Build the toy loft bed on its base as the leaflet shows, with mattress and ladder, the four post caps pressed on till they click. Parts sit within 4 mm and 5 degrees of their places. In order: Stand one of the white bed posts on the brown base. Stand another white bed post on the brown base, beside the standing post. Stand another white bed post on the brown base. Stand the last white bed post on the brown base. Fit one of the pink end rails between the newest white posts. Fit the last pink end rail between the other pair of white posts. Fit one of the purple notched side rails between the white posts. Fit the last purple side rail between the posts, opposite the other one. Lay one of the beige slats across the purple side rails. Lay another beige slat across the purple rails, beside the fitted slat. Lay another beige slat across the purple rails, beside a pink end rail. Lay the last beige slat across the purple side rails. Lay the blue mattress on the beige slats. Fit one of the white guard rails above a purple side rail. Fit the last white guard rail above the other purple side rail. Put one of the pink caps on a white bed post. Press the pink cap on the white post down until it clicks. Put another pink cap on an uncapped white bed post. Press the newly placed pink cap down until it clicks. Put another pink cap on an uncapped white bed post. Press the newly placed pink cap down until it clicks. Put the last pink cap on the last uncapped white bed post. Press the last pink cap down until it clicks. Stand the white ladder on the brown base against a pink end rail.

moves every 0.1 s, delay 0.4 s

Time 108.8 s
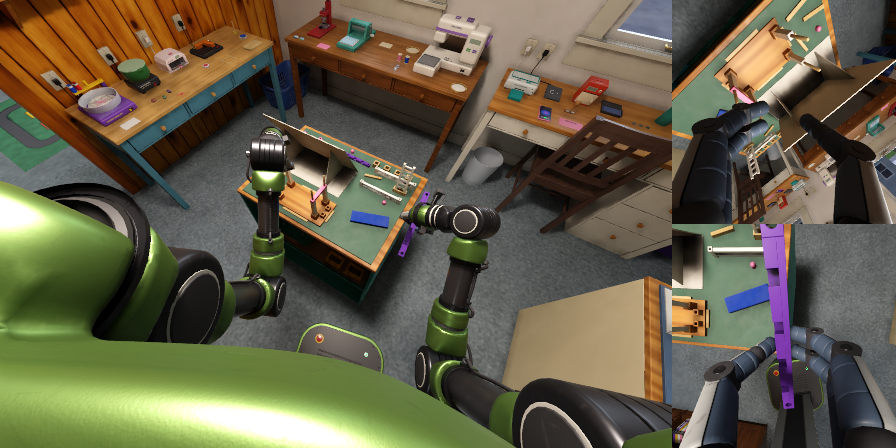C561 R559656340507593537592508461011t500485646i512513647m488513647e561653241 L457639392505589546473457586034t500526646i512475647m488475647e455651283

B501528482
B500520487
B500511493
B499506496
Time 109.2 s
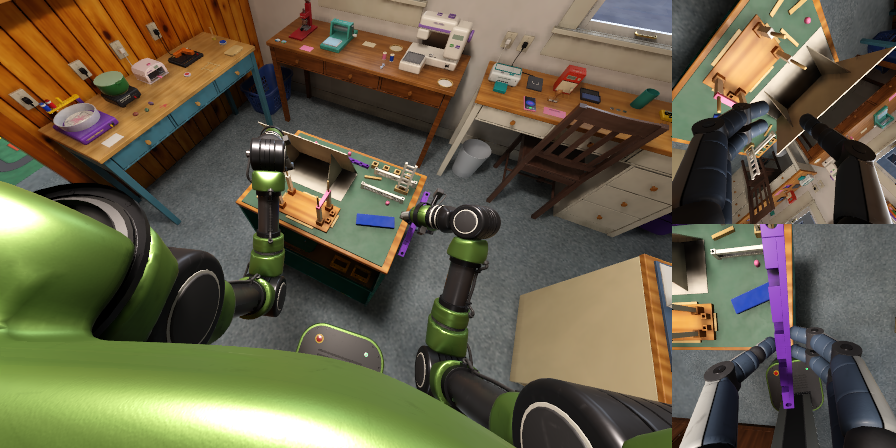C561 R560656339508593537592508461011t500485646i512513647m488513647e560653241 L457639392505589546473457586034t500526646i512475647m488475647e454651283

B498508494
B497517487
B496527480
B494537473
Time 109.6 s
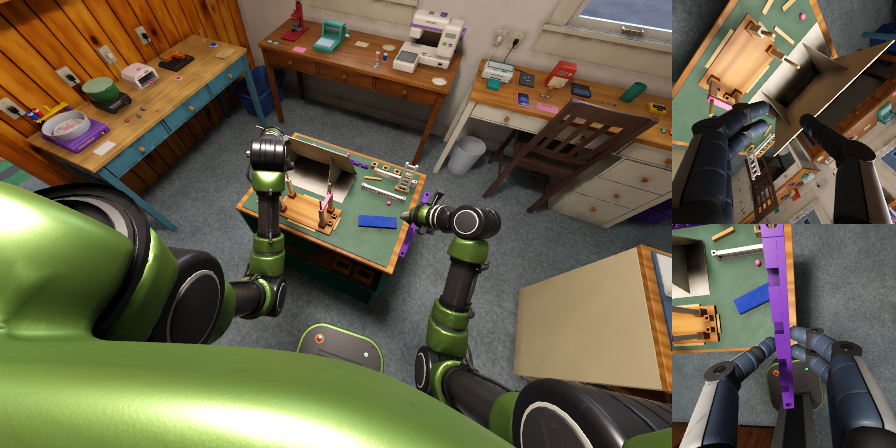C561 R560656339508593537592508461011t500485646i512513647m488513647e558653240 L458639392505589546473457586034t500526646i512475647m488475647e453651284

B493546467
B492552462
R499499499 B492557458
B492561455
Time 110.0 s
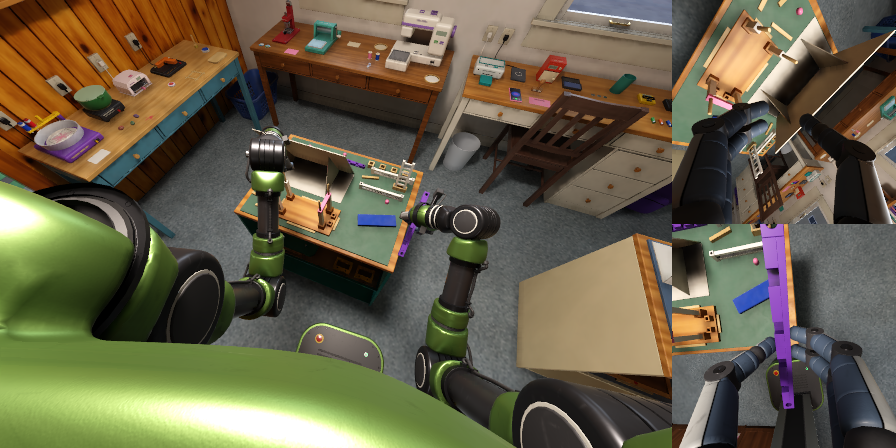C560 R558656340507593537592509461011t500485646i512513647m488513647e556653242 L456639392504589546473457586034t500526646i512475647m488475647e451651284

B492563453
B491563452
B491563453
B492561455
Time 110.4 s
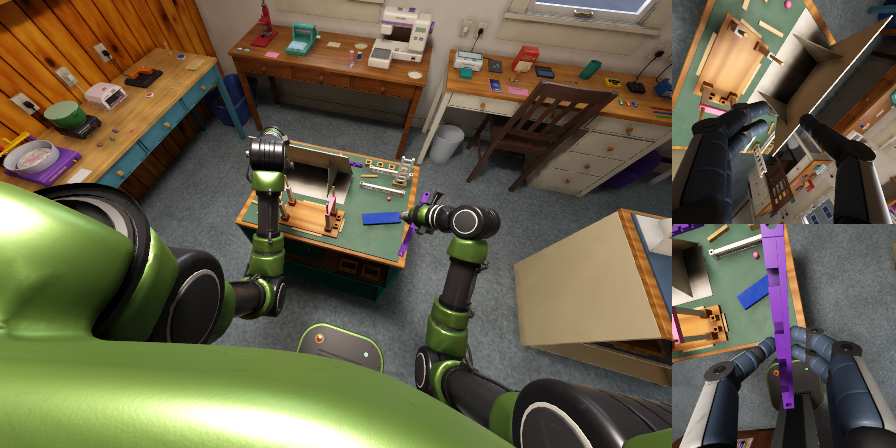C561 R559656340507593537592508461011t500485646i512513647m488513647e557653241 L457639392504589546473457586034t500526646i512475647m488475647e452651285

B492556458
B493550463
B494543468
B495535474
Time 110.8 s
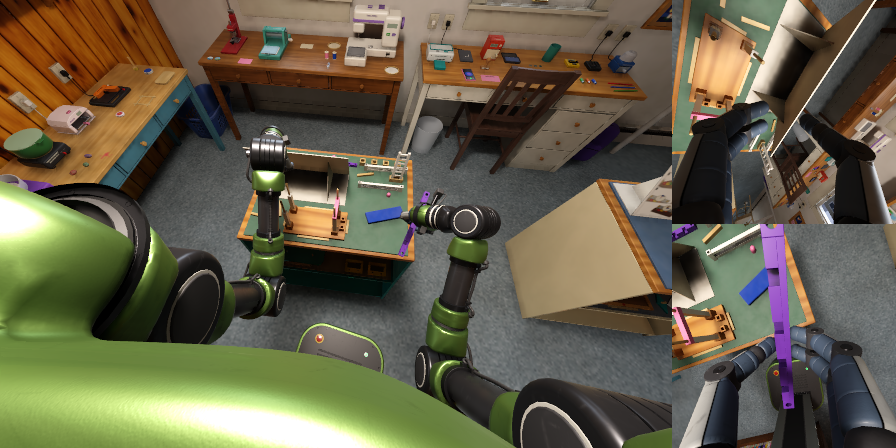C561 R559656340507593537592509461011t500485646i512513647m488513647e560653242 L457639392504589546473457586034t500526646i512475647m488475647e454651283

B495526480
B497516488
B498507494
B497506496
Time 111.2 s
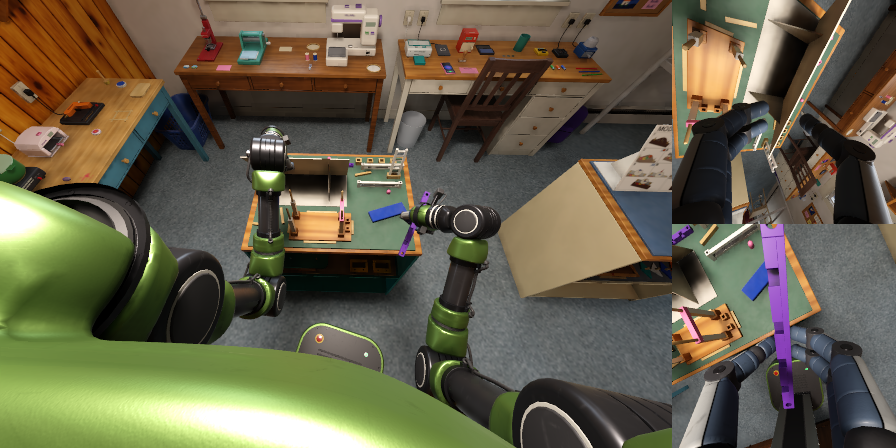C561 R560656340508593537592508461011t500485646i512513647m488513647e560653241 L458639392505589546473457586034t500526646i512475647m488475647e454651284

B492511491
B486520483
B481529476
B476538471
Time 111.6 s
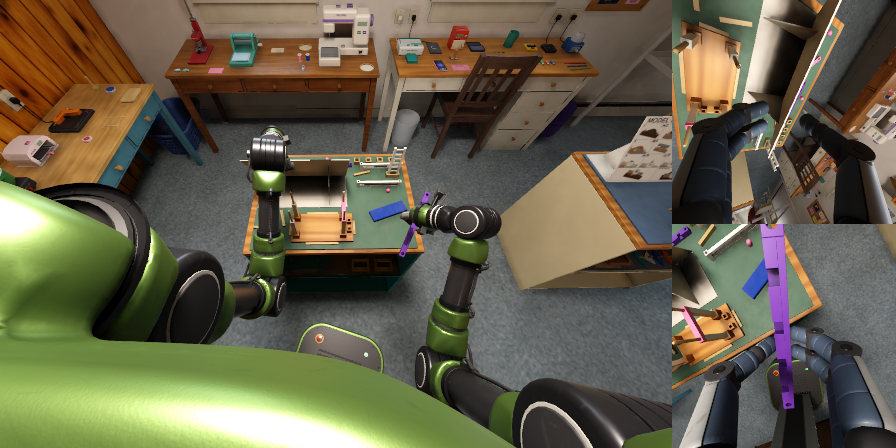C561 R560656339508593537592508461011t500485646i512513647m488513647e558653241 L458639392505589546473457586034t500526646i512475647m488475647e453651284

B472544466
B469549461
B466553457
B465556455
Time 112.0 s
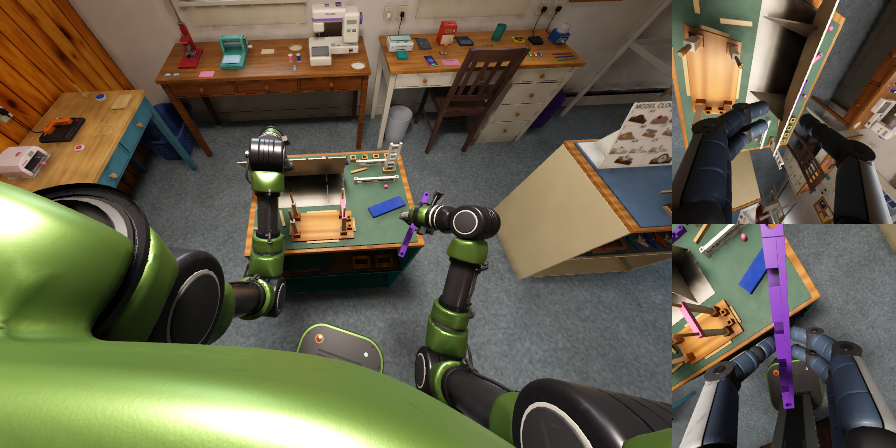C561 R558656339507593537592509461011t500485646i512513647m488513647e557653242 L456639391504589546473457586034t500526646i512475647m488475647e451651284

B464558454
B464558454
B465556455
B467553458
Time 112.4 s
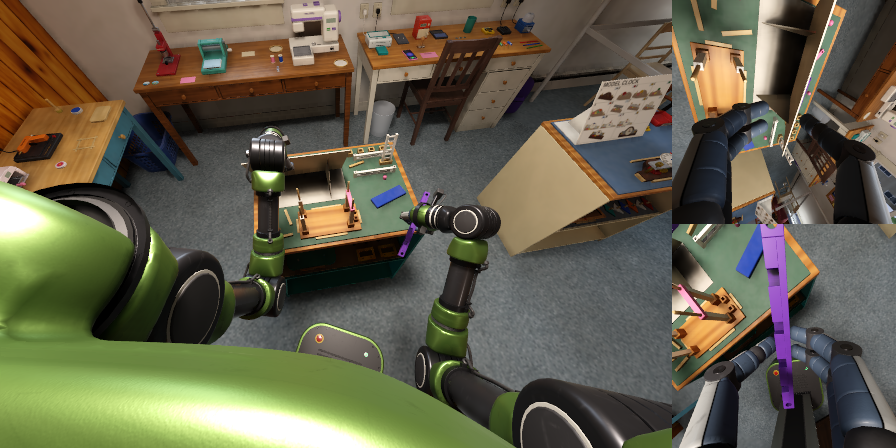C561 R559656339507593537592509461011t500485646i512513647m488513647e560653243 L457639392504589546473457586034t500526646i512475647m488475647e454651285

B469549461
B472544465
B476537470
B481529476
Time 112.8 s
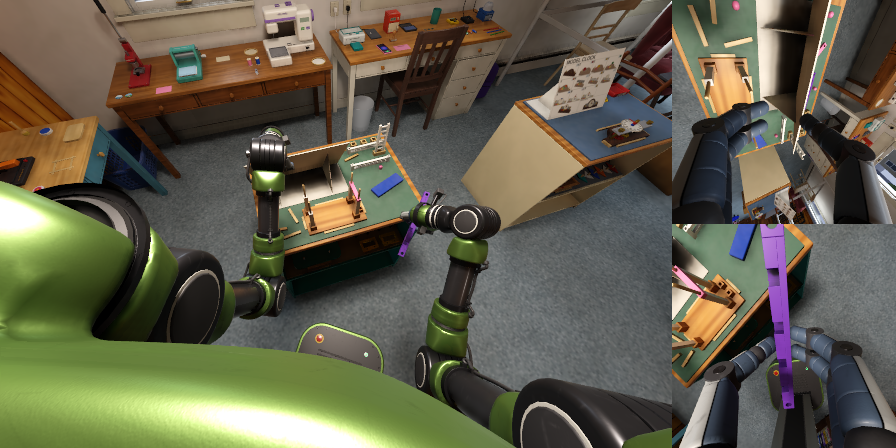C560 R559656340507593537592508461011t500485646i512513647m488513647e561653244 L457639392505589546473457586034t500526646i512475647m488475647e455651285

B486521483
B491513490
B496506495
B497506495
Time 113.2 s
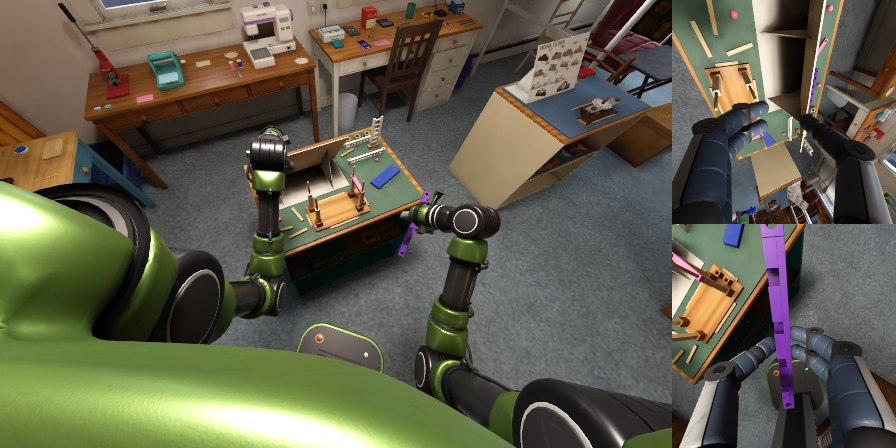C560 R560656340508593537592508461011t500485646i512513647m488513647e560653243 L457639392505589546473457586034t500526646i512475647m488475647e454651285

B494513491
Ri500491496 B489523485
B484532478
B481540473
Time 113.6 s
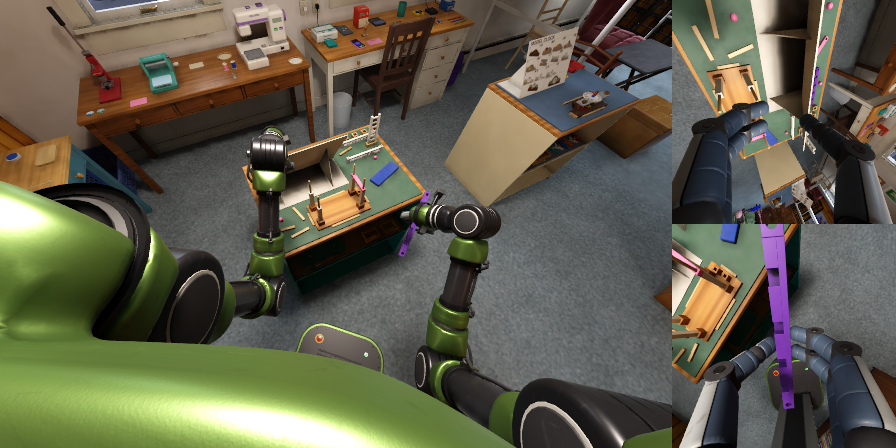C560 R560656340507593537592508461011t500485646i512513647m488513647e558653241 L458639392505589546473457586034t500526646i512475647m488475647e453651285

B478547468
B476553464
B474557460
B473560458
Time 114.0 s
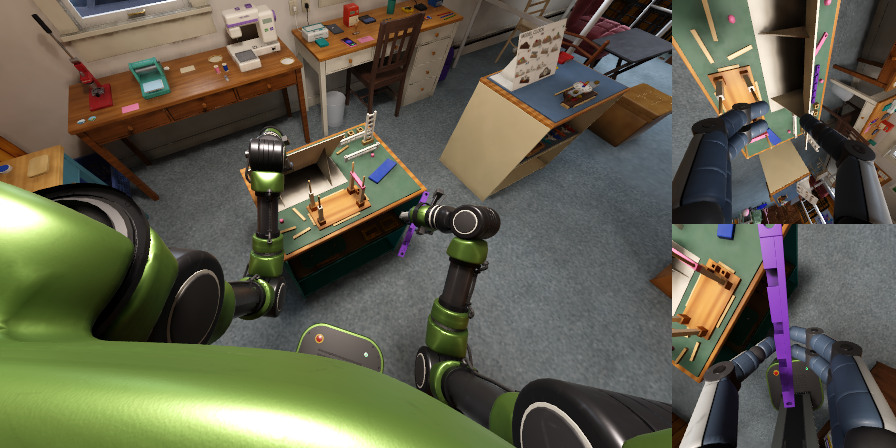C561 R558656339507593537592509461011t500485646i512513646m488513647e554653240 L456639391504589546473457586034t500526646i512475647m488475647e449651283

B472562457
B471563457
B471562458
B472560459
